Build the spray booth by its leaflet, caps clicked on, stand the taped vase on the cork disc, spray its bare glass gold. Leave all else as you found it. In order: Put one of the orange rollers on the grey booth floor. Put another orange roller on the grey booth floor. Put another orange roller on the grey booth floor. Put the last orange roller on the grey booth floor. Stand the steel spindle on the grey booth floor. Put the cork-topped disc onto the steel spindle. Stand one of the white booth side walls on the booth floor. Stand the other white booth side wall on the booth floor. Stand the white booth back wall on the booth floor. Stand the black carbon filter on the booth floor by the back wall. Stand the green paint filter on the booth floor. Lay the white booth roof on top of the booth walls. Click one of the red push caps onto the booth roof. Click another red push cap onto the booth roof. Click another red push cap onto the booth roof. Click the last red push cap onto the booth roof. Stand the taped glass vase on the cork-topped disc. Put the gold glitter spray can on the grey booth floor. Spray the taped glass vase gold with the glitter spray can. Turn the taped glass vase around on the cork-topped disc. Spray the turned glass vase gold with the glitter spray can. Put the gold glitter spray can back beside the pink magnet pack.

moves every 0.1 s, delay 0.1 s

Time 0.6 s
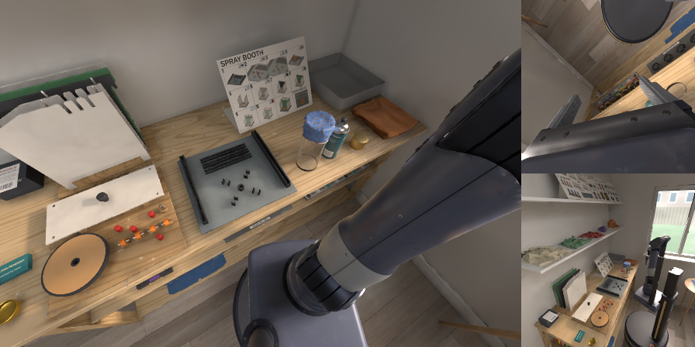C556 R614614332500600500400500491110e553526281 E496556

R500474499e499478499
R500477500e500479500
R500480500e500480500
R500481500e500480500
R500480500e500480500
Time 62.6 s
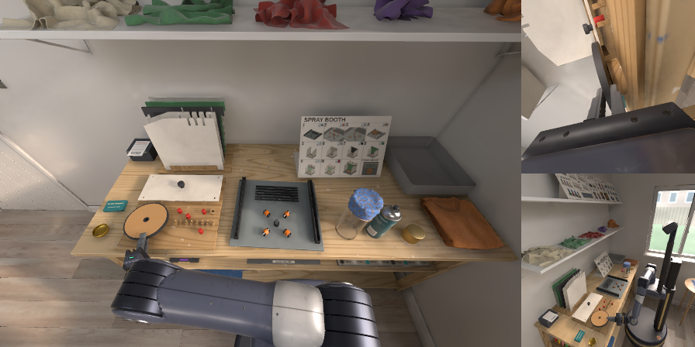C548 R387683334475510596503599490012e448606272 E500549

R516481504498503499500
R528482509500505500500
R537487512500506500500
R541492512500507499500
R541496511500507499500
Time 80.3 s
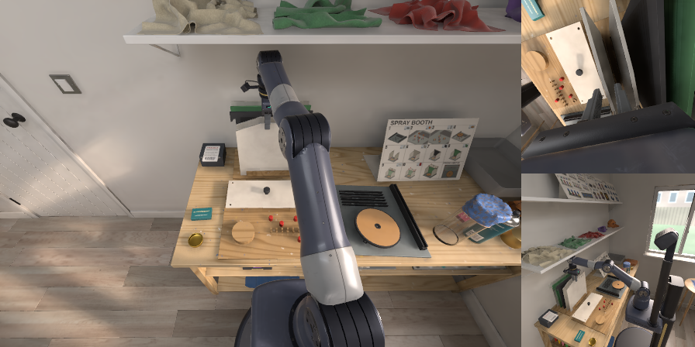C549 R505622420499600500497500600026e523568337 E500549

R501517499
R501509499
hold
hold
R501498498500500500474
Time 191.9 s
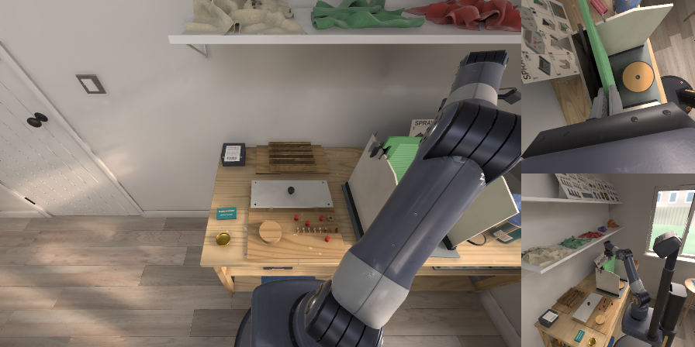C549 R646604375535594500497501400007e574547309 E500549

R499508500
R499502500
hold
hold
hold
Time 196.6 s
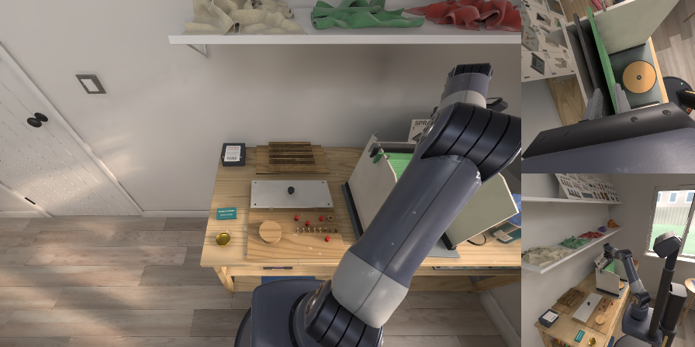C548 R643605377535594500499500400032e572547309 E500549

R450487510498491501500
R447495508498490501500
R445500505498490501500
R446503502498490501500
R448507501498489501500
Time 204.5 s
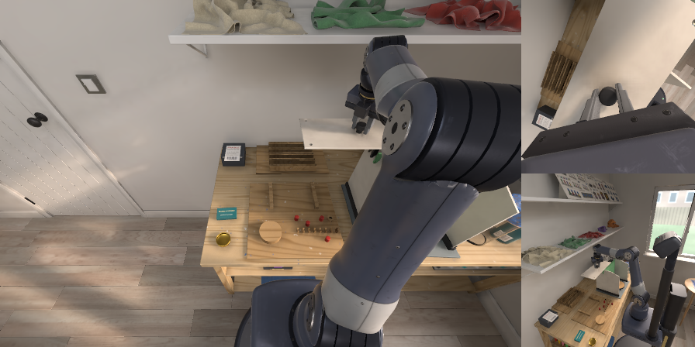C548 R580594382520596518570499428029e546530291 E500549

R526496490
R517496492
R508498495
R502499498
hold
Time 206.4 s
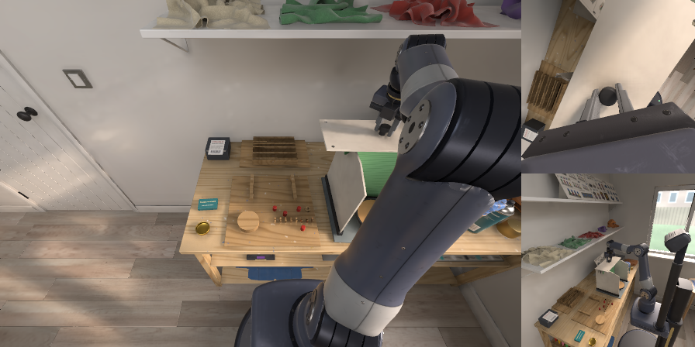C548 R593593377520596518568499427029e549530289 E500549

B477454501
B481462500
B487473500
B493484501
hold
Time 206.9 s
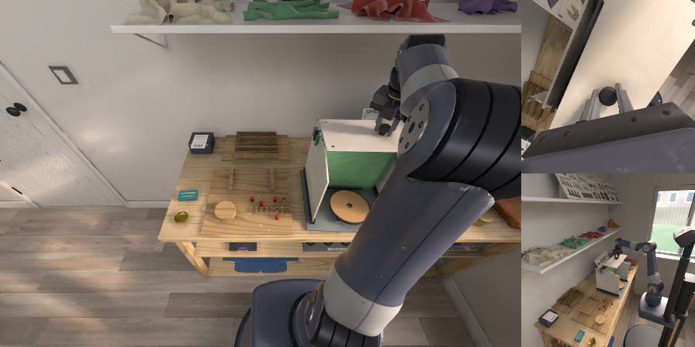C548 R593593378520596518568500427029e548530290 E500549

hold
hold
hold
hold
hold
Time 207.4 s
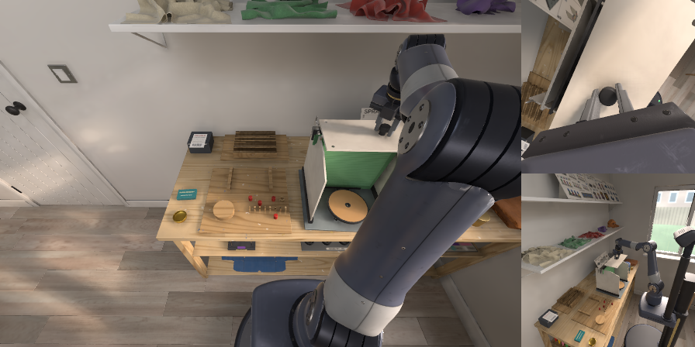C548 R593593377520596518568499427029e549530289 E500549

hold
R500507500
R499515501
R499517501
R499513500
R500506499
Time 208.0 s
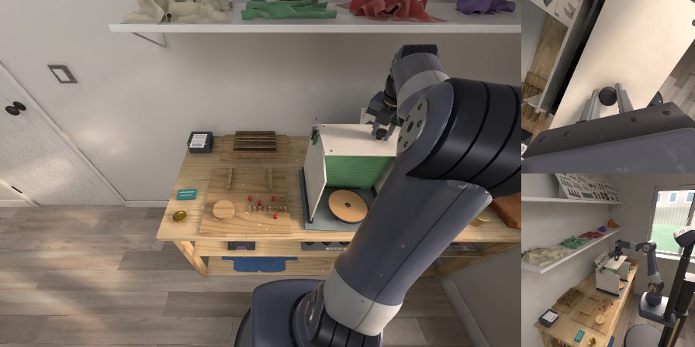C548 R593598378520596518568499427029e549531290 E500549

R500501499
R500499499
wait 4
R501498499
hold
hold
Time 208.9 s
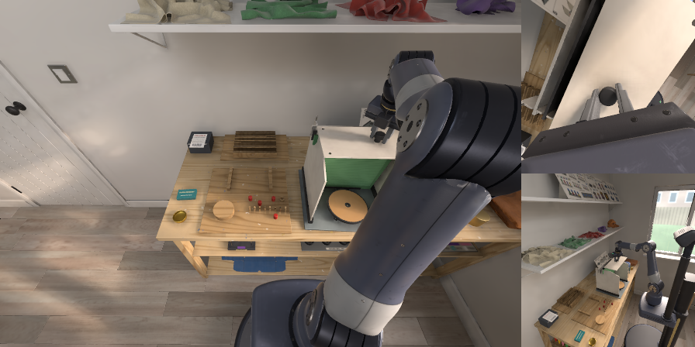C548 R593600378520596518568499427029e550531291 E500549

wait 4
R501500509
R501500520
R501501530500501501500
R502502536
R502502539500500500500
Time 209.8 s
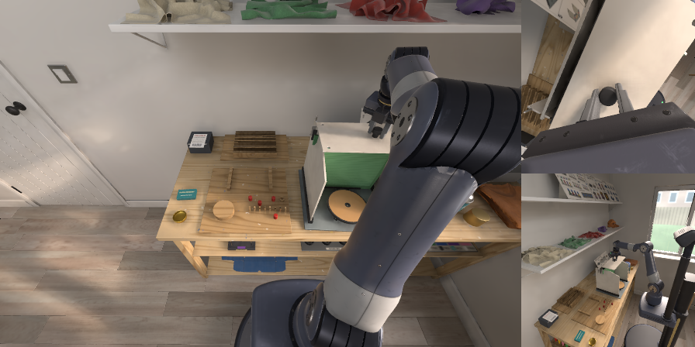C548 R594601388519597517568500426029e553536302 E500549

R502501537499500500500
R502501532
R502502525
R501503517
R500505510
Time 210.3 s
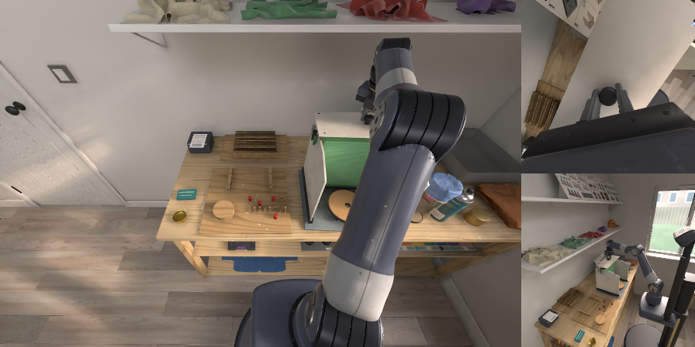C549 R595602405519597516568499426029e556545316 E500549

R500508504
R500510501
R500511499500500501500
R500511499
R500510499
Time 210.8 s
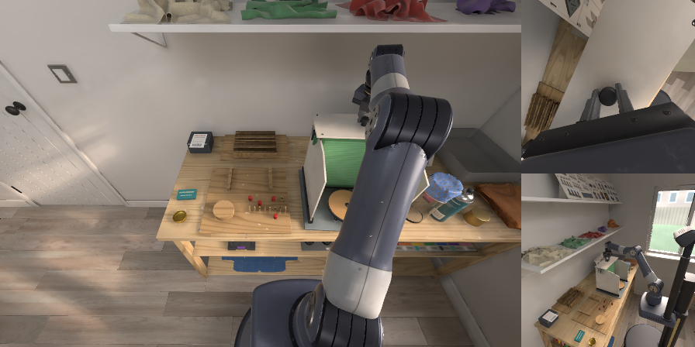C549 R595608408518597516568499426029e557548319 E500549

R500508498
R500504498
hold
hold
R500500499500500500516
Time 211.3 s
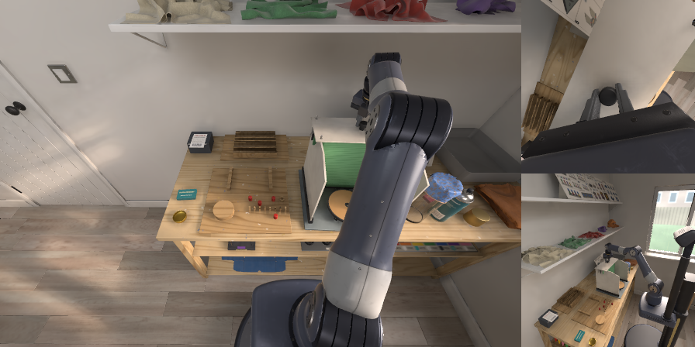C549 R595611408518597516568500426029e557548319 E500549

hold
hold
hold
hold
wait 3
R500490499
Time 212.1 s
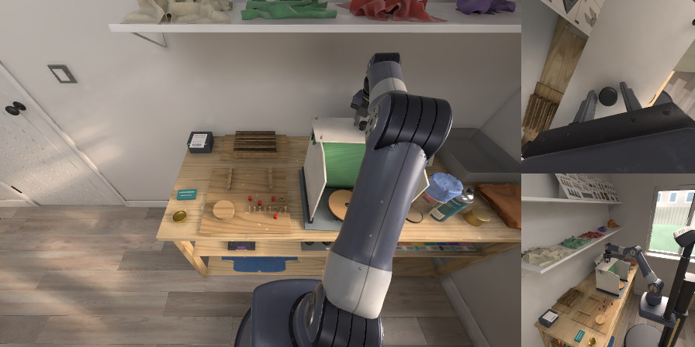C549 R595611408518597516568500426045e557548319 E500549

R499481499500500500491
R491481500500499500500
R483486500500497500500
R477490500500495499500
R474494500500495499500
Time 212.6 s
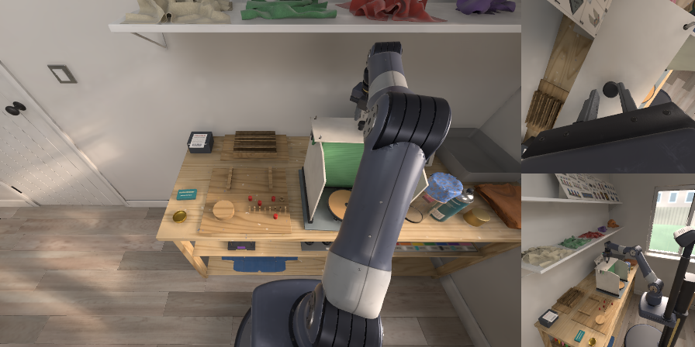C549 R590604409518597517570499428036e554546318 E500549

R468497500500494500500
R461500498500492500500
R453501496500491499500
R448503493500490499500
R446505491501489500500
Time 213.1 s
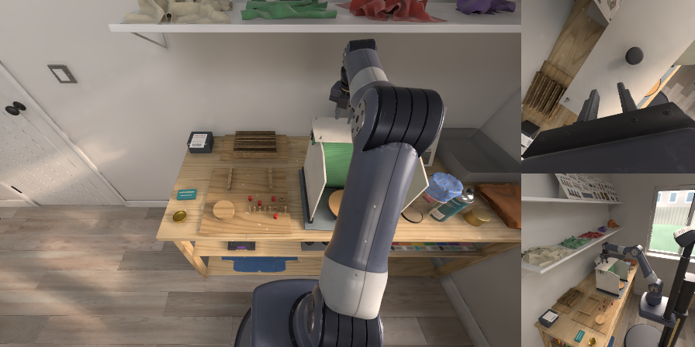C549 R571604409517597519578498438036e547543314 E500549

R447506490501489500500
R450508490500489499500
R453509491500490500500
R455511492501490500500
R453513492501490500500
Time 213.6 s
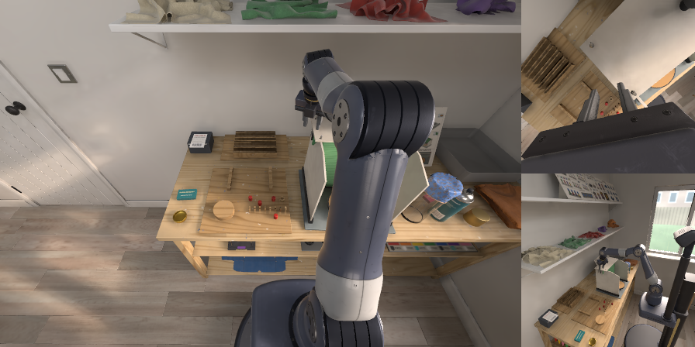C549 R543608404514596523589497455036e537538307 E500549

R450515492501489500500
R450516492501489500500
R451517492501489500500
R450519493502489500500
R449521493502489500500
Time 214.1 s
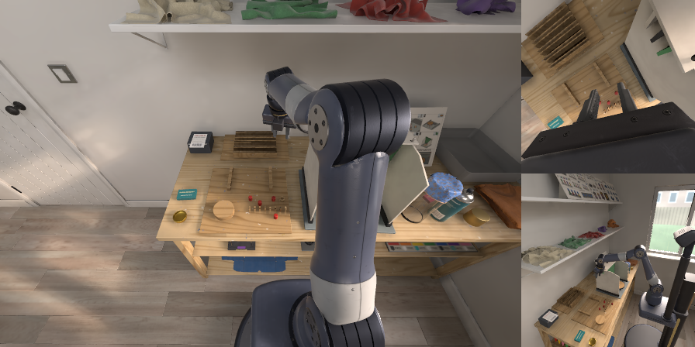C548 R513618400510595528597497476036e526537305 E500549

R450521493501489500500
R451521495501489501500
R450521496502489501500
R451522496502489501500
R450523495502489501500
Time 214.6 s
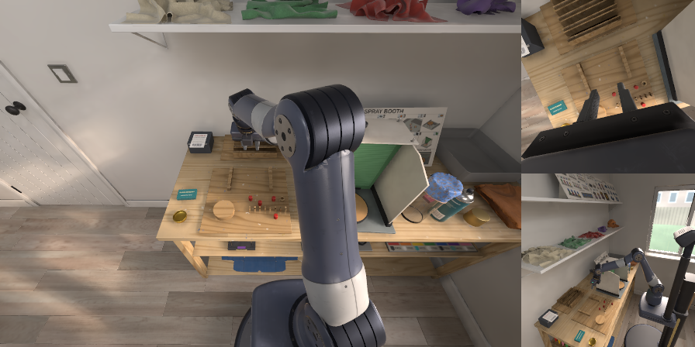C548 R487629398504595532600497495036e517541308 E500549

R451523495502489501500
R452523495502489501500
R452524495502489502500
R452525494502489502500
R453525493502490501500
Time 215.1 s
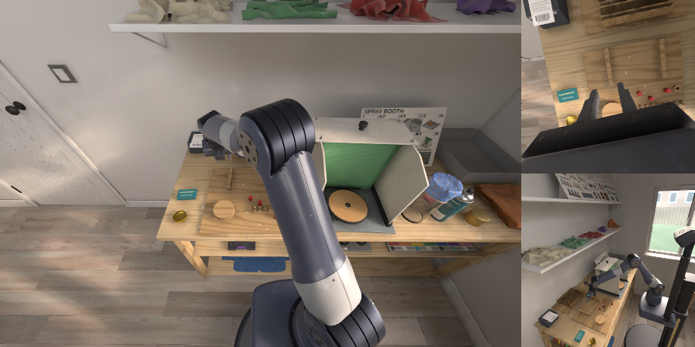C548 R457644395495593535598498518036e501551313 E500549

R453526492502490501500
R453527491502489502500
R455526490502489502500
R456527488502490502500
R457528487502490502500
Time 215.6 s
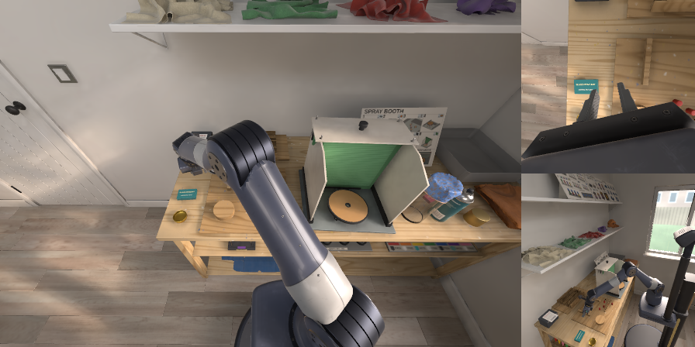C549 R433657391487592537594499535036e489561315 E500549

R463525487502491502500
R469522488501493501500
R477516490501495501500
R485510493501496501500
R494504496
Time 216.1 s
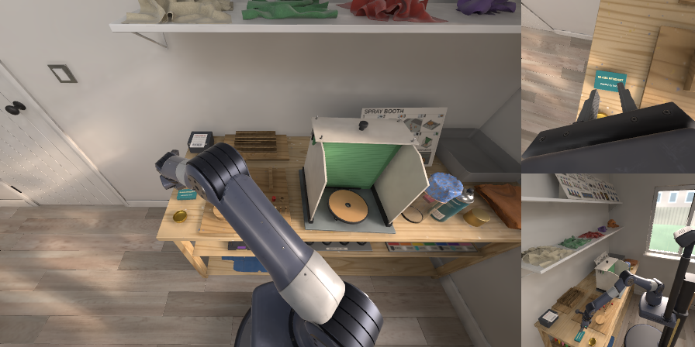C548 R413671385480591537587499548036e479573315 E500549

R499501498
R501499499
hold
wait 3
R502499499
hold
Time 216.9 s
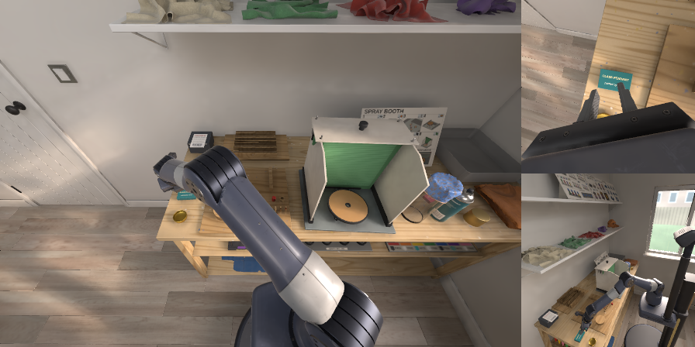C548 R411672384479591537587500550036e478574315 E500549

hold
hold
B500497500
B500489500
B500477500
B500466500
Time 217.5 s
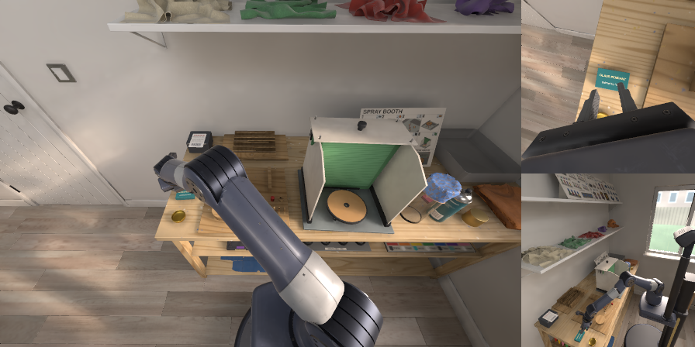C548 R412672384479591537587499550036e477574315 E500549

B501456500
R501498500 B501448499
B500442499
R501499499 B500437500
B501435500
